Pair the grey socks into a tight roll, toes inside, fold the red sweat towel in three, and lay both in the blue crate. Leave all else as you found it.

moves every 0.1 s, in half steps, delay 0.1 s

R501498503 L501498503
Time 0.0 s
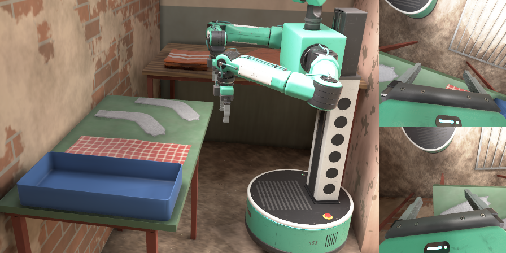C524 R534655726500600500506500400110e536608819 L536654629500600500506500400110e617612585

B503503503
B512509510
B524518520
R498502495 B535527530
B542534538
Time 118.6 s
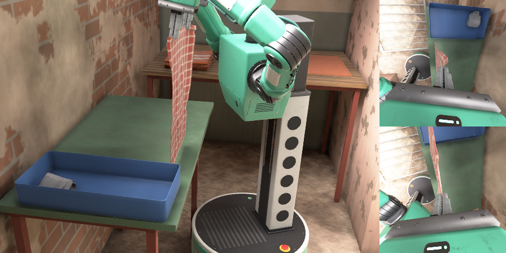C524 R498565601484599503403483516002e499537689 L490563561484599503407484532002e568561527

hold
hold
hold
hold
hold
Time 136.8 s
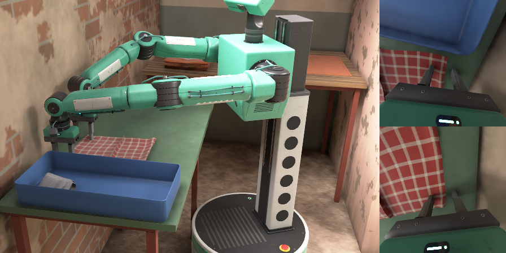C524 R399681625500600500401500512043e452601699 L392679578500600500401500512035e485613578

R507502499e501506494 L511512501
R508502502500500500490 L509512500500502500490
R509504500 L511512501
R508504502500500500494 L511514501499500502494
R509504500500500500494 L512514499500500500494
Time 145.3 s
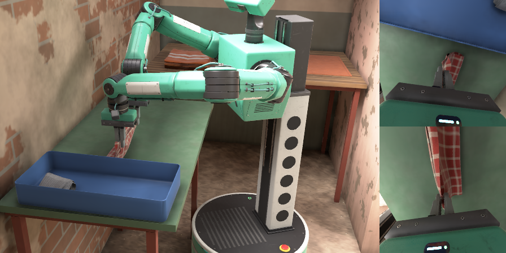C524 R451661618500600500401500512009e459572705 L444660572500600500401500512003e526589530

hold
hold
L501498503
R503498504
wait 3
R506506501 L505506503
R513514502 L513514502
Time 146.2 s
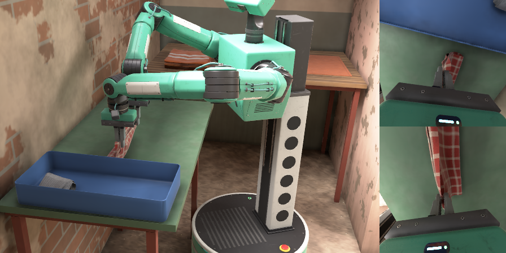C524 R451661618500600500401500512009e459572706 L444660572500600500401500512003e526589530

R524528501 L520528501
R530538499 L527538500e509512491
R534542499 L530542499e509512491
R531542500 L528540498
R527538500 L524536501
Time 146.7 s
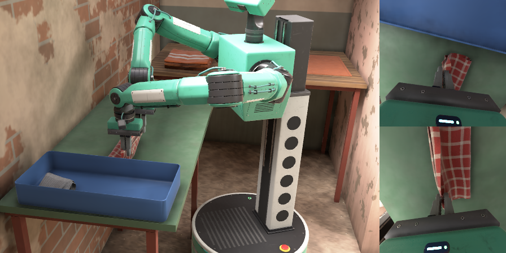C524 R458670618500600500401500512009e459574703 L449669571500600500401500512003e528591528

R520532501 L520532501
R513522500 L515522501
R511512501500500500519 L511514501
R513504502 L505504503
R514498503500500500536
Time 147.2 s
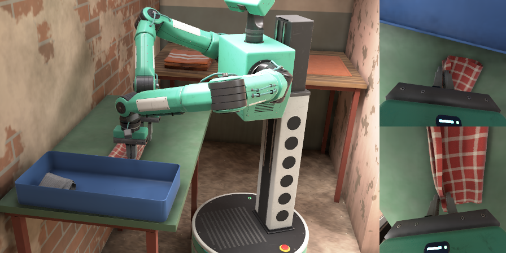C524 R462677617500600500401500512018e459577700 L453676571500600500401500512003e530594526

R515496501
R515494501
R513488500 L502498501
R511482501
R516476499
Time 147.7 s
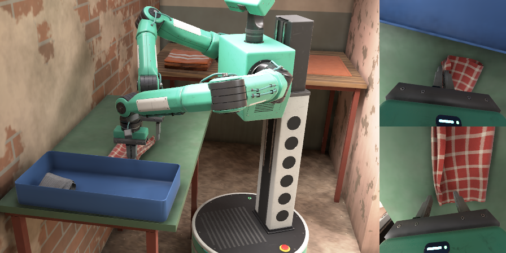C524 R465675617500600500401500512054e459575699 L453676571500600500401500512003e530594526

R527476500
R540486500
R547496499
R541500498
R530500499
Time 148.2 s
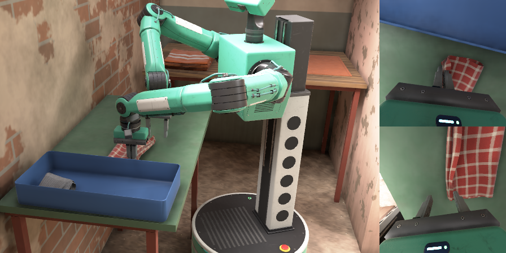C524 R474672616500600500401500512054e462572697 L453676571500600500401500512003e530594526

hold
hold
R501498503
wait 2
R501504503
R499512502
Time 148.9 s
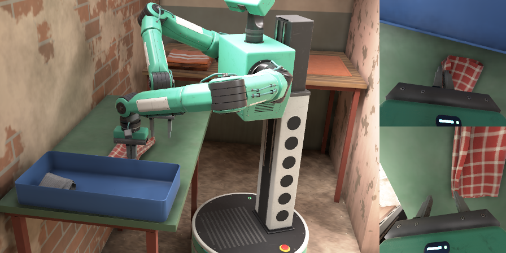C524 R476672615500600500401500512054e463571696 L453676571500600500401500512003e530594526

R496520500
R493526501
R492526503
R491524505
R492516503e498510495
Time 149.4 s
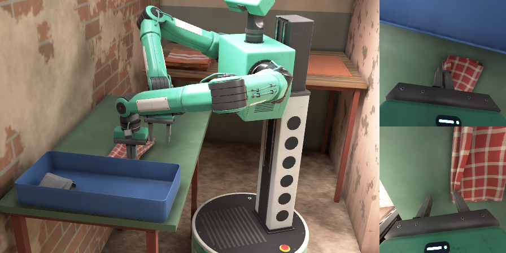C524 R475677615500600500401500512054e461575695 L453676571500600500401500512003e530594526

R495508502
R496498503
R496490503
R489482504499500502500
R485480504500500504500
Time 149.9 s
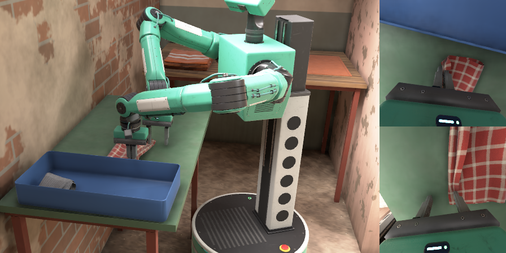C524 R473680615500600500401500512054e461575695 L453676571500600500401500512003e530594526

R479490505501500507500
R480502504501500507500
R485512504
R492518503499500502500
R496516503499500502500
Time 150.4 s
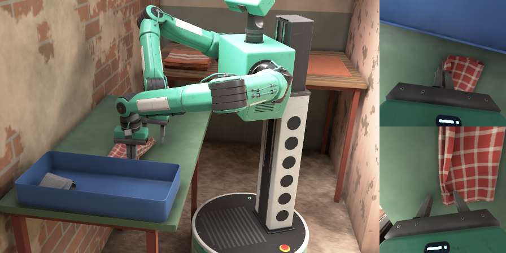C524 R468679616496600501401496512054e462574695 L453676571500600500401500512003e530594526

R499510502499500502486
R495504502501500503500
R487504503500500504474
R482504505499500506500
R481504506499500506490
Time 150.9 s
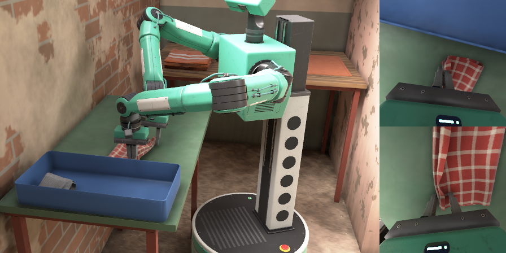C524 R467681616494600501401494512028e461575694 L454676571500600500401500512003e530594526

R479504505502502505490
R480504504502500505491
R480504504501500507491
R482502505499500506494
R491500505501500503494
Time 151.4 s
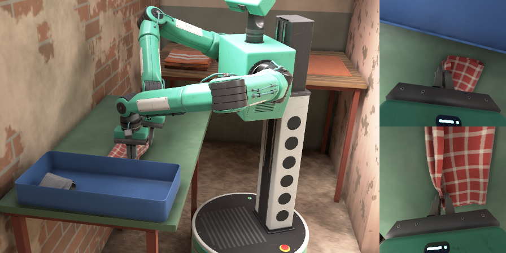C524 R463681617489599501401489512011e462575694 L453676571500600500401500512003e530594526

R496498504500500500495 L501496503
R498488504498500499495 L496488503
R494474504499500497495 L492478503
R487454505499500493500 L485462504
R479438505499500488500 L479450505
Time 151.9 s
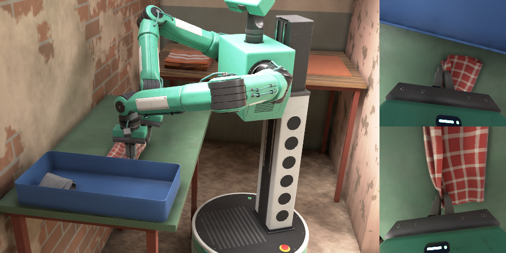C524 R460679617489599501401489512009e462574696 L452674571500600500401500512003e530594526

R477430506497500487500 L477444506
R477434506499500488500e493490532 L478446505
R482446505500500491500 L482458505
R489464504501500494500 L487472503
R496482503499500497500 L495486502
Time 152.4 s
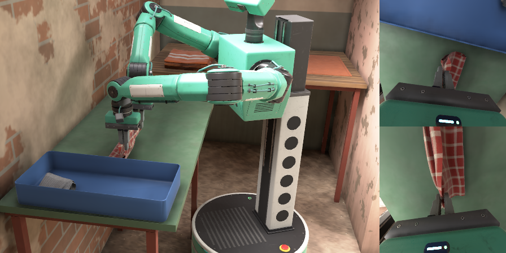C524 R455663618499600500401499512009e460571704 L447662572500600500401500512003e528589529

L499492502
hold
hold
R501498503
hold
R498496504 L499496502
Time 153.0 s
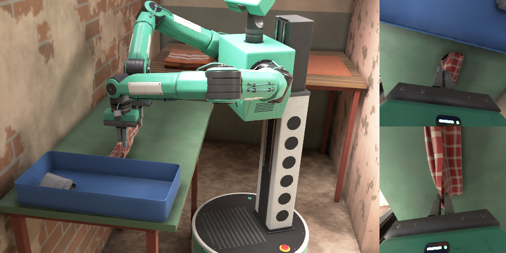C524 R454661618500600500401500512009e460571705 L446660572500600500401500512003e527589529

R492490503 L494490504499500502500
R482482505499500502500 L485482504
R472474506500500504500 L476474504500500504500
R465470507501500507500 L471468505500500504500
R463468506 L469466505500500504500e480488517
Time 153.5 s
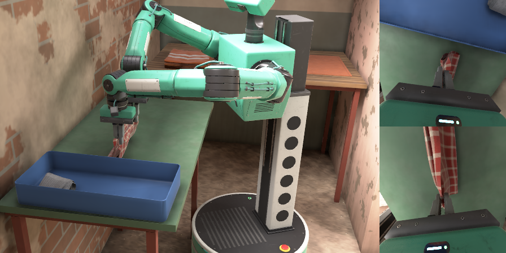C524 R450658619499600500401499512009e460570706 L443657572498600500401498512003e526588531

R468470506500500504500 L473472505500500504500e483488516
R475476505 L480480504500500504500
R487486505 L489486504
R496494503499500502500
R501498503
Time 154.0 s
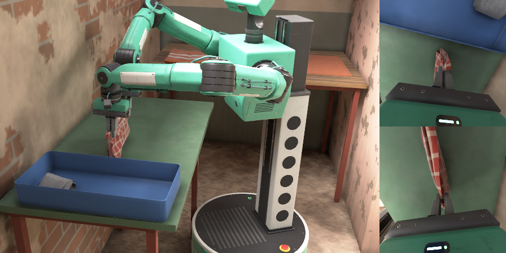C524 R442652620495600501401495512009e460568708 L436651573495600501401495512003e523585534

hold
hold
hold
hold
hold
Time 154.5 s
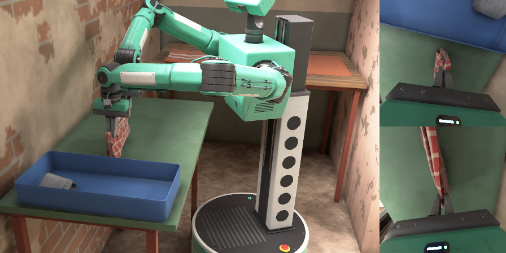C524 R442652620495600500401495512009e460568708 L436651573495600501401495512003e523585534

hold
hold
hold
hold
hold
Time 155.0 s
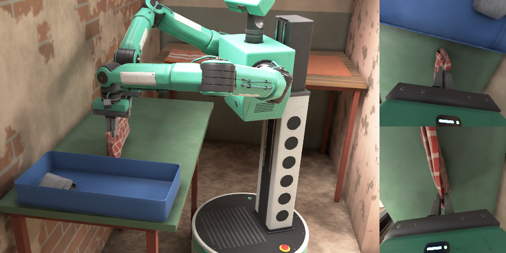C524 R442652620495600500401495512009e460568708 L436651573495600501401495512003e523585534

hold
hold
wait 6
R494488504500496500500 L503488504499498502500
R485474504500490500500 L503476504
R471456504501482503500 L502456505499494502500
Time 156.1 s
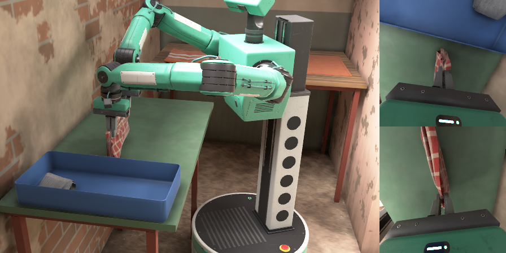C524 R441651620495600500401495510009e460568708 L436650573494600500401494511003e523585534

R462446504500474504500 L503444508499490502500
R454442504500468504500 L505442513498480504500
R449444504497462505500e497500505 L506444519497472505500
R446448505497458505500 L510448525497462505500
R444450506499456506500 L514450527497456505500
